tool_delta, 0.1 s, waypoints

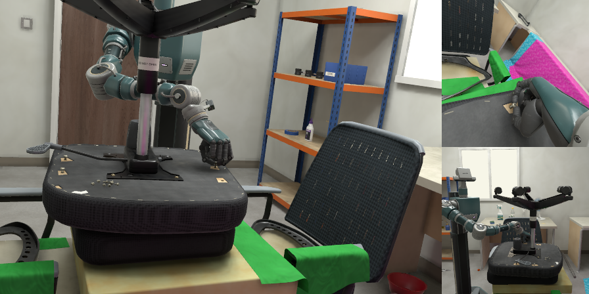R 22 323 1244, 7 100 -5, 83 -9 -55, 0, tips 13 36 106, 23 52 108, 7 45 75, -10 41 66, -22 40 59. Camera 1144, 2 21 98, 99 -11 0

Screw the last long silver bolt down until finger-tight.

R500500500t505502499i496497498m500500499r500500499l500500500
